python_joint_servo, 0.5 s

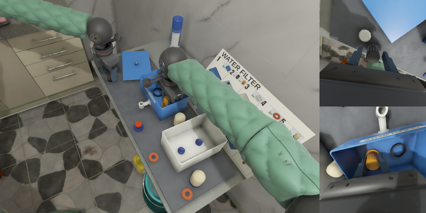R joints 101 21 -106 96 -81 77 -92, 770 59 43, 0 0 -100, 25 97 0, 32. L joints 104 61 -109 116 93 -81 54, 686 329 42, 0 0 -100, 1 -100 0, 58. Torso joints 446. Camera 410 -225 664, 42 38 -82, 72 -69 5
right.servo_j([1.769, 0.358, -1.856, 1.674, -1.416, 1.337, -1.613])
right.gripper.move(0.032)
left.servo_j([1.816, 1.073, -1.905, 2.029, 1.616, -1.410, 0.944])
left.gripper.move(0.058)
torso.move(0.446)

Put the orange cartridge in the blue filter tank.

right.servo_j([1.765, 0.362, -1.854, 1.675, -1.415, 1.332, -1.616])
right.gripper.move(0.045)
left.servo_j([1.814, 1.069, -1.906, 2.028, 1.612, -1.413, 0.948])
left.gripper.move(0.018)
